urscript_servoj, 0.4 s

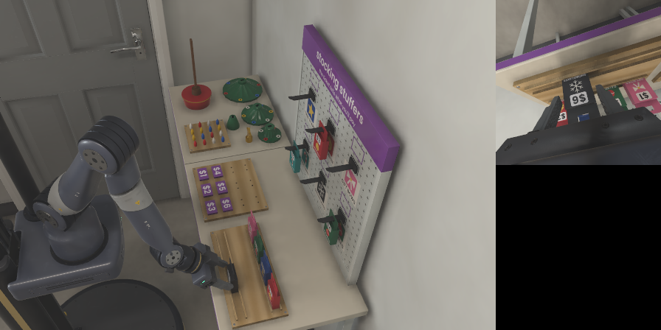R joints 38 43 117 -60 -26 28, 447 -196 59, 64 -1 -77, 3 100 0, 65. Torso joints 527. Base. Camera 336 -869 1177, 18 68 -71, 97 -26 0
servoj([0.6684, 0.7465, 2.0490, -1.0540, -0.4563, 0.4843])
rq_move(105)
set_torso([0.527])
set_base([0.000, 0.000, 0.0000])

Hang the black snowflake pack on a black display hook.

servoj([0.6467, 0.7991, 2.0197, -0.9641, -0.4646, 0.4062])
